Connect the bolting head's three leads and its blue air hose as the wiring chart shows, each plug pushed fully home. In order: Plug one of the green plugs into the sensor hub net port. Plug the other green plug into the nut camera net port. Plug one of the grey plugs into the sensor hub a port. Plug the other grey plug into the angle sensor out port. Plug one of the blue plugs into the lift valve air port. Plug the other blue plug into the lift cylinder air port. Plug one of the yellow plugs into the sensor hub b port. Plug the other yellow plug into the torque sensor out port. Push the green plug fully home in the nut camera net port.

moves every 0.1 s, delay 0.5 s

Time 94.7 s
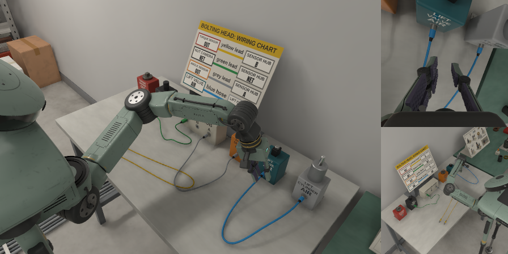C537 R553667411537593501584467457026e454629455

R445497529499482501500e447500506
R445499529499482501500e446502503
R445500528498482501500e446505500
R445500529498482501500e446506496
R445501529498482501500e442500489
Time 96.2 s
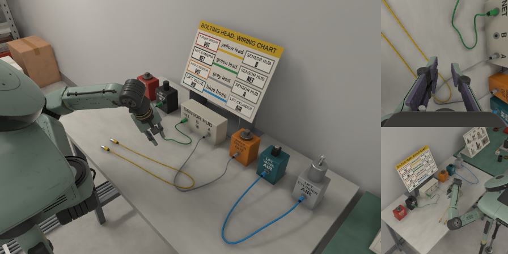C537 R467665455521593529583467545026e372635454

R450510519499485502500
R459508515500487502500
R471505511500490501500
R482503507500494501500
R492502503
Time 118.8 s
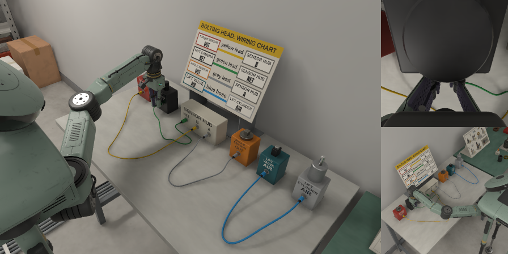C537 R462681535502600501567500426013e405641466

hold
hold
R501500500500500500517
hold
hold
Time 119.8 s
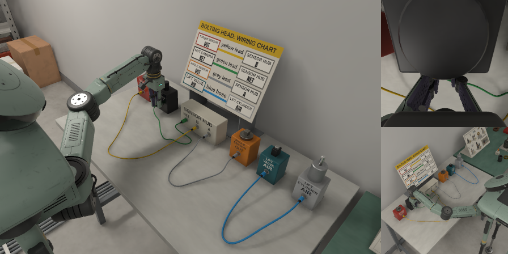C537 R462681535503600503568500426026e403641466

R494482494e492489495
R491475487503500499500e481485493
R490471479505500499500
R488468470509500498500
R487470463512500497500
R486470460513500497500
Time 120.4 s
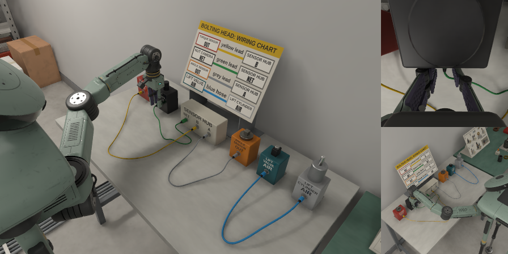C537 R461678534503600503568500426030e402638465

R486470459513500497500e457485473
R488472463512500498500e465485474
R490476468510500498500e473489477
R493482476507500498500e481493483
R494488484504500499500
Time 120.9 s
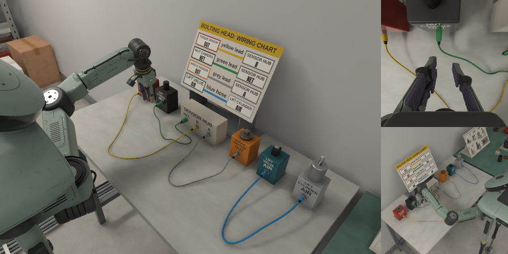C537 R454661517507597522568512427030e379631456

R497494492
R500498498500500500500
R500500500
hold
hold
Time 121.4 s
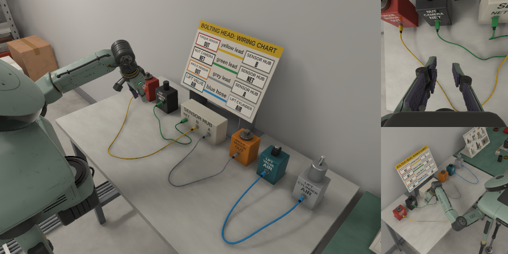C537 R449650502510592539569522431030e366626445

hold
hold
hold
hold
hold
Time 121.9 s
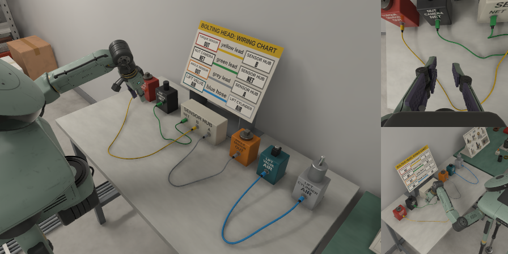C537 R449649501510591540569522431030e364625444

hold
hold
hold
hold
hold
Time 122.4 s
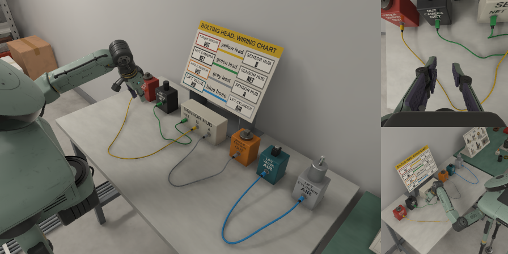C537 R449649501510591539569522431030e364625444

hold
hold
hold
hold
hold
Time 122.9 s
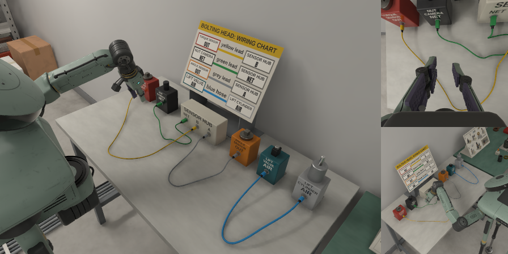C537 R449649501510591539569522431030e364625444

done
